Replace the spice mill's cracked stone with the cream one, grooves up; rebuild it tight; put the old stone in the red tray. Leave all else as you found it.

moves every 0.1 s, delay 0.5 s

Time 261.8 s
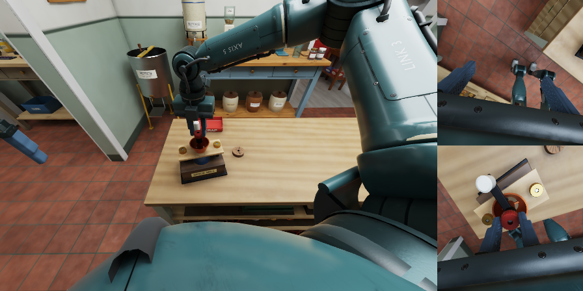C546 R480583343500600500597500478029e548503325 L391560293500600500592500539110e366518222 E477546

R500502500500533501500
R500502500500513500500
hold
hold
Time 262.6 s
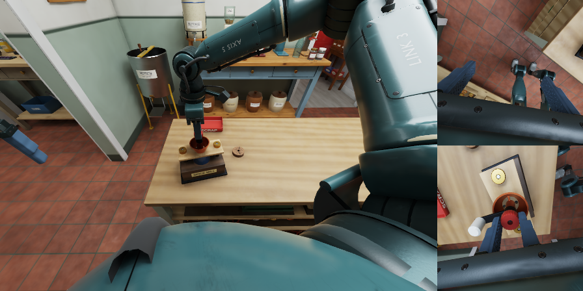C546 R480583343500600500510500400029e546500323 L390560293500600500592500539110e366518222 E477546

R500499500500444500500e504509504
R500500500500444500500
R500500500501444500500
R500500500501444500500
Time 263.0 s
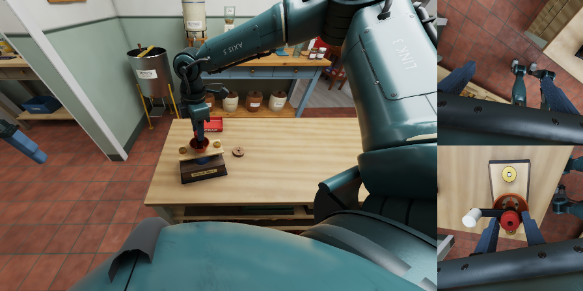C546 R480583343500600500551500414039e548502324 L391560293500600500592500539110e366518222 E477546

R500500500500443500500
R500500500500444500500e502508503
R500500500500445500500
R500500500500444500500
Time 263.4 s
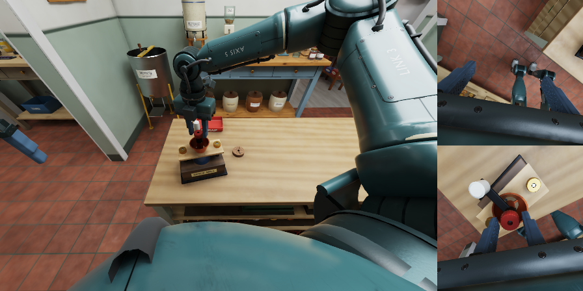C546 R480583343500600500598500480039e550507327 L391560293500600500592500539110e367518222 E477546

R500500500500443500500
R500500500500444500500e503506502
R500500500500444500500
R500500500500444500500
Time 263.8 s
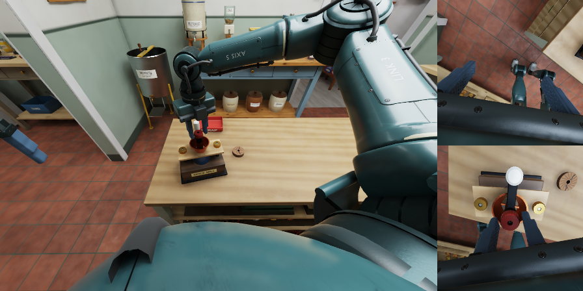C546 R480583343500600500581500559039e551511328 L391560293500600500592500539110e367518222 E477546

R500500500500444500500
R500500500500443500500
R500500500500444500500e501504501
R500500500500444500500
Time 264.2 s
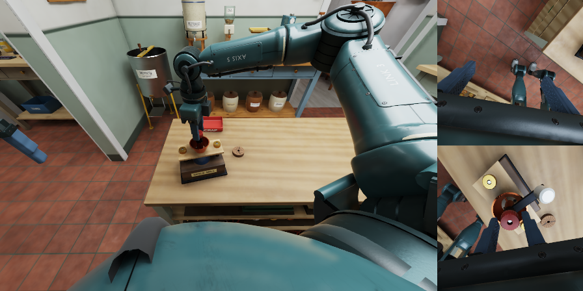C546 R480583343500600500510500599039e552515330 L391560293500600500592500539110e367518222 E477546

R499500500500444500500
R500500500500445500500
R500500500500444500500e501504501
R500500500500443500500
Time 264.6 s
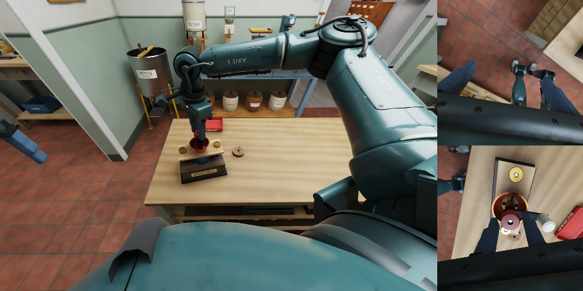C546 R480583343500600500441500581039e553519331 L391560293500600500592500539110e366518222 E477546

R500500500500444500500
R500500500500444500500
R500500500501444500500e501502500
R500500500501451500461
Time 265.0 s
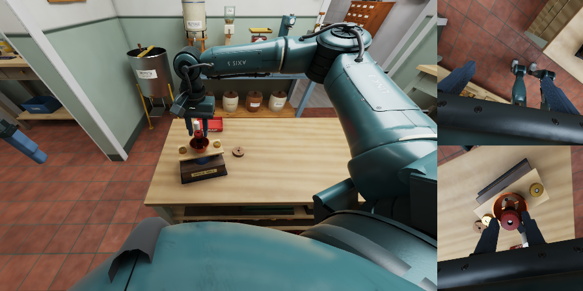C546 R480583343500600500400500501039e553522331 L391560293500600500592500539110e367518222 E477546

R500500500500489500500
R500500500499532500500
R500500500500553500500
R500500500500556500500
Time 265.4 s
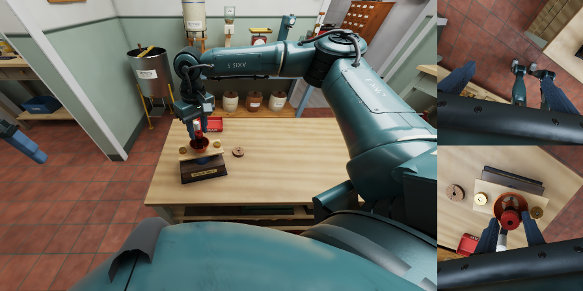C546 R480583343500600500432500427039e554524332 L391560293500600500592500539110e366518222 E477546

R500500500500556500500e499493499
R500500500500556500500
R500500500500556500500
R500500500500556500500e499493498
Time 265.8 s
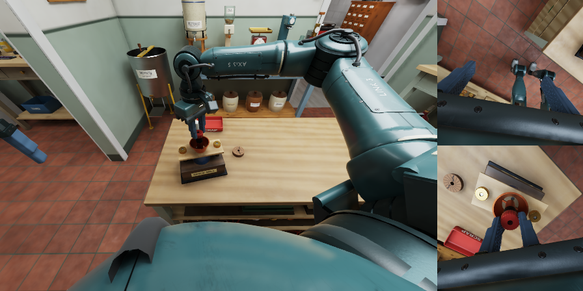C546 R480583343500600500429500429028e554524332 L391560293500600500592500539110e367518222 E477546

R500500500500557500500
R500500500500556500500
R500500500500556501500e500493498
R500500500500557501500
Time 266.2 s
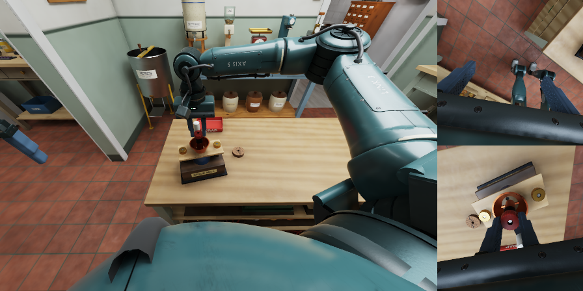C546 R480583343500600500400500504028e553522331 L391560293500600500592500539110e366518222 E477546

R500500500500557500500
R500500500500556500500e498492498
R500500500500556500500
R500500500500556500500
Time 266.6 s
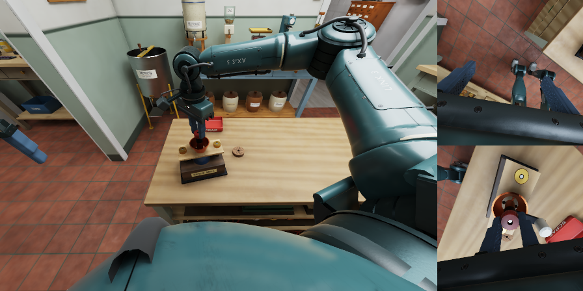C546 R480583343500600500436500577028e553519331 L391560293500600500592500539110e366518222 E477546

R500500500500556500500e498491497
R500500500500557500500
R500500500500557500500
R500500500500557500500e498490496
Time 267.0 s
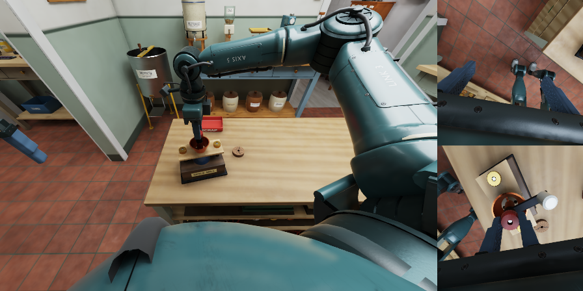C546 R480583343500600500514500599028e553516330 L391560293500600500592500539110e367518222 E477546

R500500500500556501500
R500500500500556501500
R500500500500556500500
R500500500500557500500e496488495
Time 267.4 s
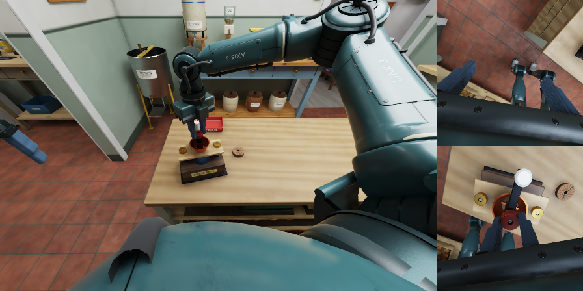C546 R480583343500600500583500556028e551512329 L391560293500600500592500539110e367518222 E477546

R500501500500557500500
R500501500500556500500
R500501500500556500500
R501501500500552500500e494487493
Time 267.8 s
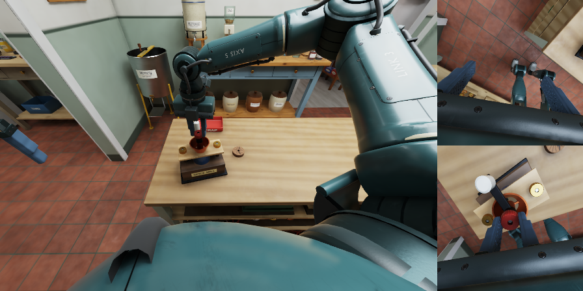C546 R480583343500600500597500477028e550509327 L391560293500600500592500539110e367518222 E477546

R501501500500534500500
R500500500500513500500
hold
hold
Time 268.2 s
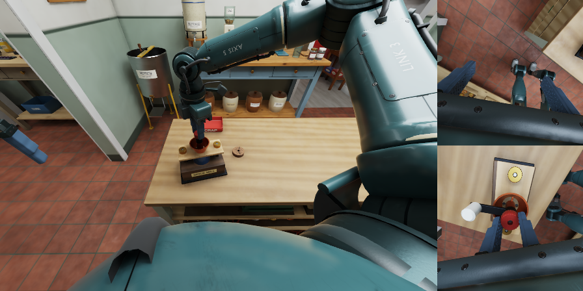C546 R480583343500600500548500412028e548504325 L391560293500600500592500539110e366518222 E477546

R500500500500477500511
R500500500500453500500
R500500501500445500500
R500500500500445500500
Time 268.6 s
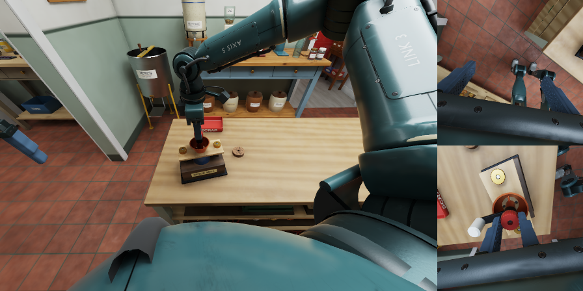C546 R480583343500600500510500400028e546500323 L391560293500600500592500539110e366518222 E477546

R500500500500444500500
R500500500500444500500e505509504
R500500500500443500500
R500500500500443501500
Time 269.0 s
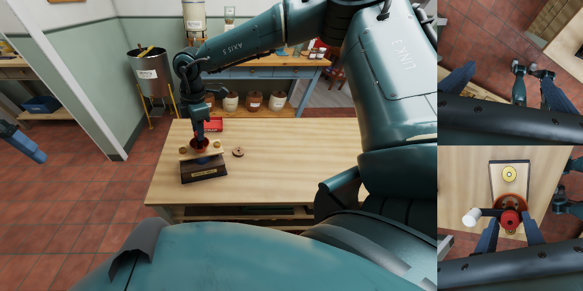C546 R480583343500600500551500414039e548503325 L391560293500600500592500539110e366518222 E477546

R500501500500444500500
R500500500501444500500e502506502
R500500500500445500500
R500500500500444500500
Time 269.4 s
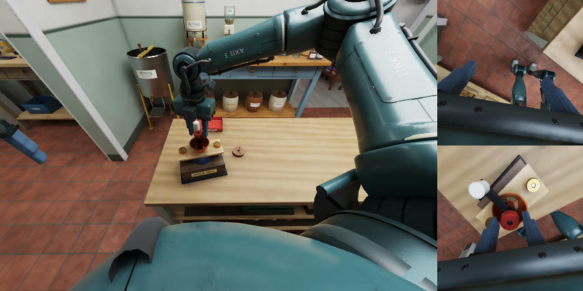C546 R480583343500600500598500480039e550508327 L391560293500600500592500539110e366518222 E477546

R500500500500444500500
R500500500500444500500
R500500500500444500500e502506502
R500500500500443500500
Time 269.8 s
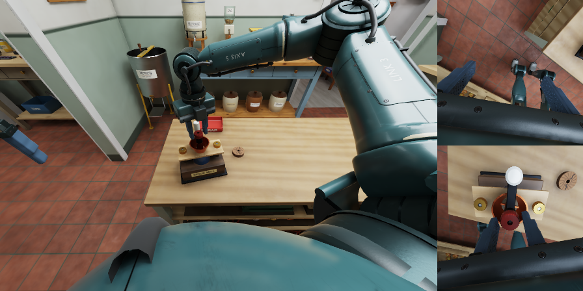C546 R480583343500600500581500559039e551512329 L391560293500600500592500539110e366518222 E477546

R500500500500444500500
R500501500500444500500
R500500500500445500500e501505501
R500500500500444500500
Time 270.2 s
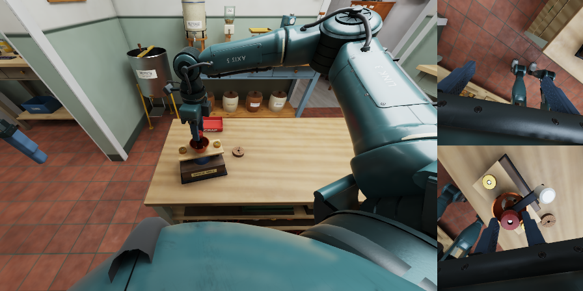C546 R480583343500600500510500599039e552516330 L391560293500600500592500539110e366518222 E477546

R500499500500444500500
R500500500500444500500
R500501500500444500500e500504501
R500500500500444500500
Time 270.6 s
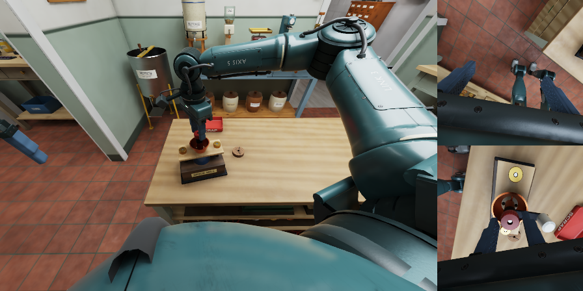C546 R480584343500600500434500575039e553519331 L391560293500600500592500539110e366518222 E477546

R499500500500444500500
R500500500500443500500
R500500500501444500500e499504501
R500500500501452500461
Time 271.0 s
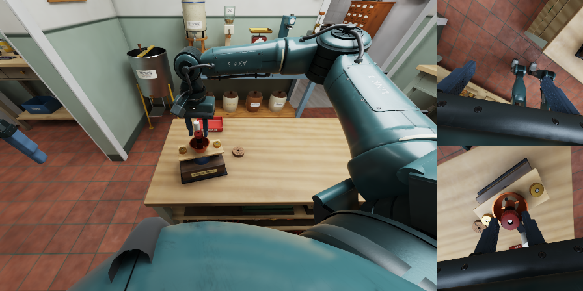C546 R480583343500600500400500501039e554522331 L390560293500600500592500539110e366518222 E477546

R500501500500490500500
R500501500499532500500
R500500500500552500500e498494499
R500500500500555500500
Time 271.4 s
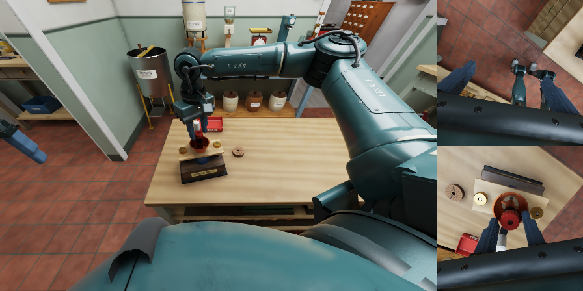C546 R480583343500600500432500427039e554524332 L391560293500600500592500539110e367518222 E477546

R500500500499556500500
R500500500499557500500e499491498
R500500500499557500500
R500500500499556500500
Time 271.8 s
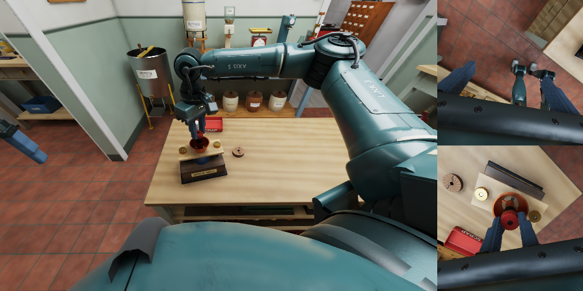C546 R480584343500600500429500429027e554525332 L391560293500600500592500539110e366518222 E477546

R500500500499557500500
R500500500499557500500
R500500500499557501500
R500500500499556501500e500492498
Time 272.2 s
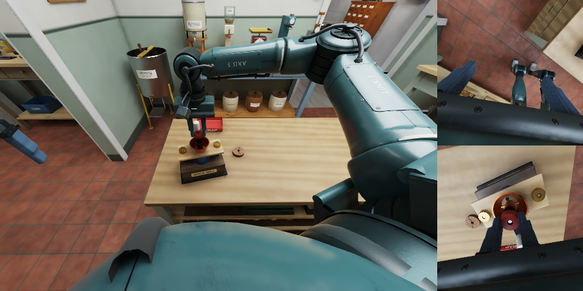C546 R480583343500600501400500504027e553522331 L391560293500600500592500539110e366518222 E477546

R500500500500556501500
R500500500500556500500
R500500500500556501500
R500500500500556501500e499491497
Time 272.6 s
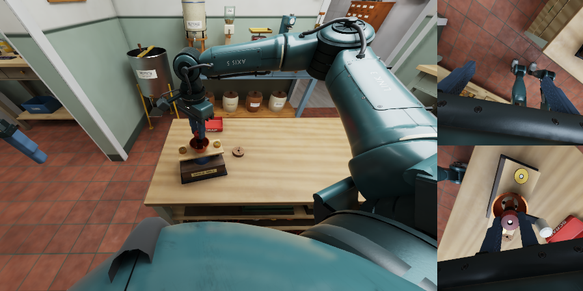C546 R480584343500600500436500577027e553520331 L391560293500600500592500539110e367518222 E477546

R500500500500557500500
R500500500500556500500
R500500500500557500500
R500500500500556500500
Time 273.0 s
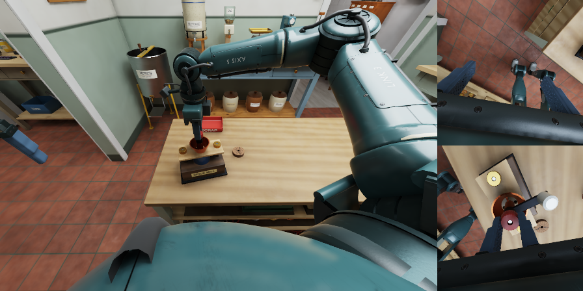C546 R480584343500600500514500599027e552517330 L391560293500600500592500539110e367518222 E477546

R500500500500557500500e497489496
R500500500500556500500
R500500500500557500500
R500500500500556501500
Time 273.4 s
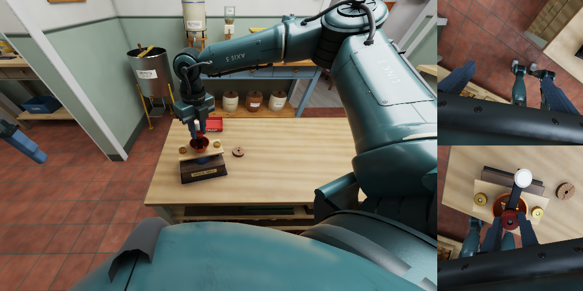C546 R480584343500600500582500557027e552513329 L391560293500600500592500539110e366518222 E477546

R500500500500557500500e496487494
R500500500500557500500
R500500500500556500500
R501500500500552500500
